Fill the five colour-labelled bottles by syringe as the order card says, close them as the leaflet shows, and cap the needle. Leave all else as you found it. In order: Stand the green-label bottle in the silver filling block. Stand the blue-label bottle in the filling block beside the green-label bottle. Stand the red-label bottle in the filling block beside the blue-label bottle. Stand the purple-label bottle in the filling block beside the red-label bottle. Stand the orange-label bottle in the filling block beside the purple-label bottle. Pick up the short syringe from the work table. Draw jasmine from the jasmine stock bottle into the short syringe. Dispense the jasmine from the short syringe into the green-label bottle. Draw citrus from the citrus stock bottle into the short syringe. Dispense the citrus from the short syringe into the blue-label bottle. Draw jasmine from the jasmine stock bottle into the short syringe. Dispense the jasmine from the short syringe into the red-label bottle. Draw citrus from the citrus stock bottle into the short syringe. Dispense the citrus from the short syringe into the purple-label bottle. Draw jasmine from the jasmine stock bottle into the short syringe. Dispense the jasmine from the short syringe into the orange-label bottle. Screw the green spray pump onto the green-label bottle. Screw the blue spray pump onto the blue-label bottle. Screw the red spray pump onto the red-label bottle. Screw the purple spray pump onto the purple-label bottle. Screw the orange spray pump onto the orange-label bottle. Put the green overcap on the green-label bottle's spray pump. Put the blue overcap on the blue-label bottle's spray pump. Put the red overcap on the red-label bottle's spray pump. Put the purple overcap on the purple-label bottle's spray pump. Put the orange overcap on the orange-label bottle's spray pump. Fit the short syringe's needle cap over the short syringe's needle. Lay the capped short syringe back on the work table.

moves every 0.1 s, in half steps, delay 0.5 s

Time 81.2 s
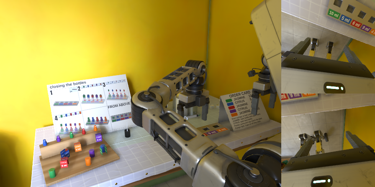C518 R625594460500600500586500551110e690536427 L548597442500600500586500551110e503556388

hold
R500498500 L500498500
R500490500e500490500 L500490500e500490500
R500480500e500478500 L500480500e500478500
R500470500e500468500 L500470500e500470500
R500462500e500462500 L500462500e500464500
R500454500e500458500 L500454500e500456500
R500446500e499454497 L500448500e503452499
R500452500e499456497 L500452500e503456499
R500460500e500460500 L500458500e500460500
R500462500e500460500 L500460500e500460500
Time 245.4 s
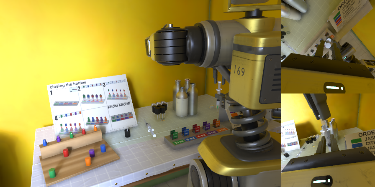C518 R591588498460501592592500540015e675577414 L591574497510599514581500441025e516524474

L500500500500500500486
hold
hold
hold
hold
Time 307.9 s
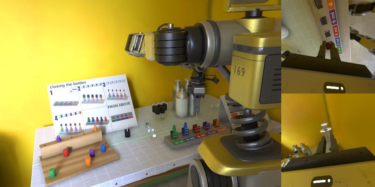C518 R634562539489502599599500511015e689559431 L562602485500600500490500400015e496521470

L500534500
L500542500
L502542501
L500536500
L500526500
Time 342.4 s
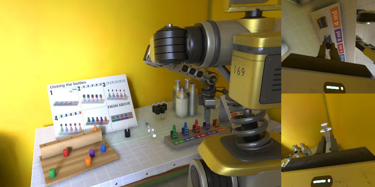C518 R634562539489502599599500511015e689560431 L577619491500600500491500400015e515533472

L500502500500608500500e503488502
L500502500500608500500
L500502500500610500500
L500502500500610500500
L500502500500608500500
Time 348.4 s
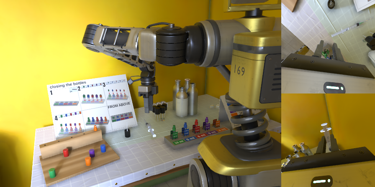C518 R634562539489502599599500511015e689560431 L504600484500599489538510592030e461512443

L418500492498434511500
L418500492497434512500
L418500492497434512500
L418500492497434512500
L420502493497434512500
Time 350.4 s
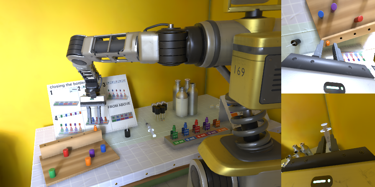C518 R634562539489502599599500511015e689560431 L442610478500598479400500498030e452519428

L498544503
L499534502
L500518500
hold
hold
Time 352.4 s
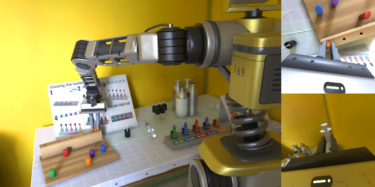C518 R634562539489502599599500511015e689560431 L442619479500598479400500499015e454524432

hold
hold
hold
hold
hold
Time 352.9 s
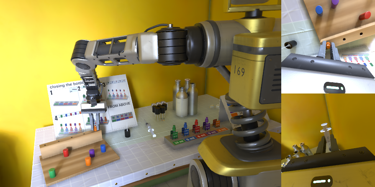C518 R634562539489502599599500511015e689560431 L442619479500598479400500499015e454524432

hold
hold
hold
hold
hold
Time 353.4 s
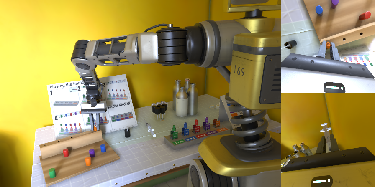C518 R634562539489502599599500511015e689560431 L442619479500598479400500499015e454524432

hold
hold
hold
hold
hold
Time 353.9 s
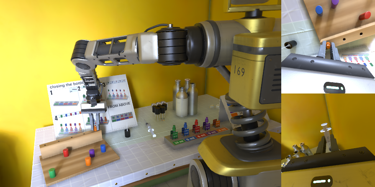C518 R634562539489502599599500511015e689560431 L442619479500598479400500499015e454524432

hold
hold
hold
hold
hold
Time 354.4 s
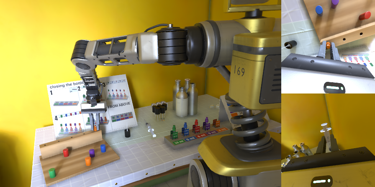C518 R634562539489502599599500511015e689560431 L442619479500598479400500499015e454524432

hold
hold
hold
hold
hold
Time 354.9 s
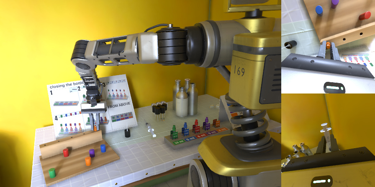C518 R634562539489502599599500511015e689560431 L442619479500598479400500499015e454524432

hold
hold
hold
hold
L500476500
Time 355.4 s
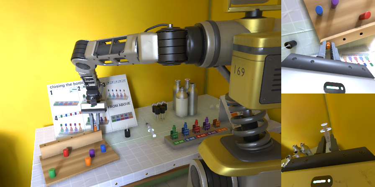C518 R634562539489502599599500511015e689560431 L442619479500598479400500499015e454524432

L500448500
L503432499501498498500
L510428500500496500500
L534432504500488500500
L560438507500480500500
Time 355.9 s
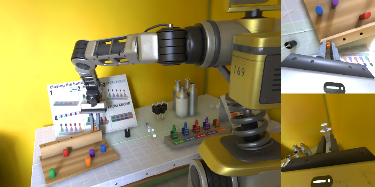C518 R634562539489502599599500511015e689560431 L442618478500598479400500499015e454523431

L581444509500476500500
L591448512502472501500
L597448513503470499500
L597450513503468499500
L596450512500468500500e508478517
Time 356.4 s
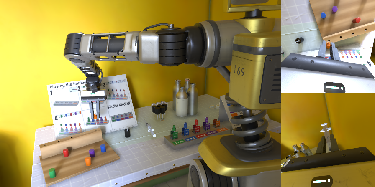C518 R634562539489502599599500511015e689560431 L445602479501598480400500495015e451517425

L596450512500468500500e510474521
L597448513503470499500e512476525
L597450511503470499500e516476530
L596450512502468501500
L597450513500468500500
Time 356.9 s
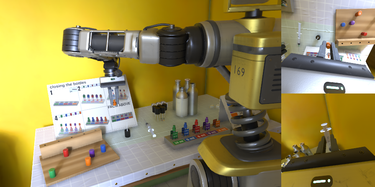C518 R634562539489502599599500511015e689560431 L470587482505598483405499469015e451512424

L600456513501468498500
L600468513503468499500
L605486513501466498500
L607506513499466497500
L605526513499468497500e553492561
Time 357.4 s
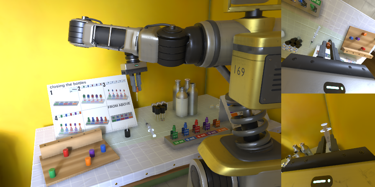C518 R634562539489502599599500511015e689560431 L496573485508599487418499443015e455505432

L600538513499468497500
L597544513499468497500
L597548513501468496500
L599548512501468496500
L597548513499468497500
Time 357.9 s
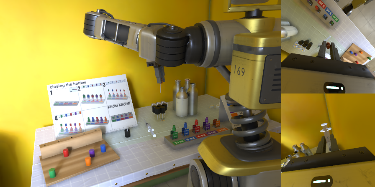C518 R634562539489502599599500511015e689560431 L525567489512599491439500421015e465500446

L597548513499470497500
L597546513499470497500
L596546515501468498500
L596546515501468498500
L592546514501470496500e587526521
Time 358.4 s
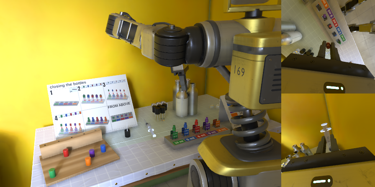C518 R634562539489502599599500511015e689560431 L552578492517598494465500406015e482503462

L581544512501474496500
L552542509501484498500
L525538505500492500500
L507524505
hold
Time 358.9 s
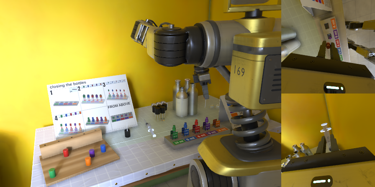C518 R634562539489502599599500511015e689560431 L579591495519598499494500400015e506510473

hold
hold
hold
hold
L500510500
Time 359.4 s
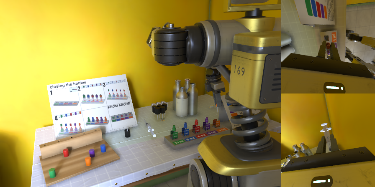C518 R634562539489502599599500511015e689559431 L592601497521598501508499400015e519517474

L500522500
L500526500
L500528500
L500534500503500499500
L500542500
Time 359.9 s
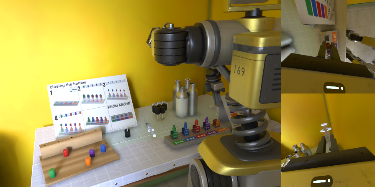C518 R634562539489502599599500511015e689559431 L592601497521598501507499400015e519517474

L500540500
L500536500
L500526500
L500516500500506500500
L500508500500540500500
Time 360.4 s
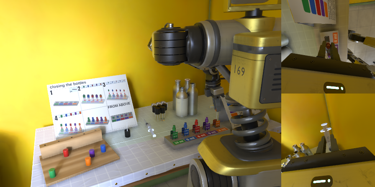C518 R634562539489502599599500511015e689559431 L592609497521598501507500400015e520521474

L498510499499576502500
L498512499499596502500
L500504500500602500500
L498502499502608501500
L500502500502610501500
